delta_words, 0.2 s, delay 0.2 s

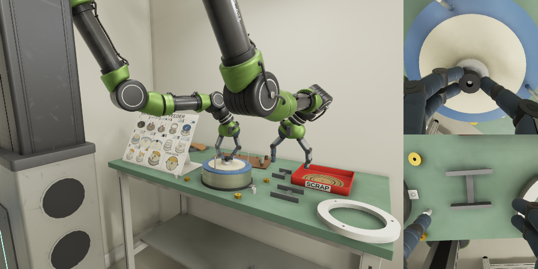R 316 274 834, 1 100 0, 84 -1 -55, 100, tips 0 -59 146, 12 58 147, -12 58 147. L 106 298 986, -6 100 0, 100 6 3, 20, tips 0 19 146, 12 -17 147, -12 -19 147. Base. Camera 409, 0 20 98, 100 1 0

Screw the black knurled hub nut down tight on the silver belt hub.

R right 0 open 1t500499500i500500500m500499500 L left 1 down 1 near 2 cw 53 close 17t500487495i500507497m500509497 B500500500
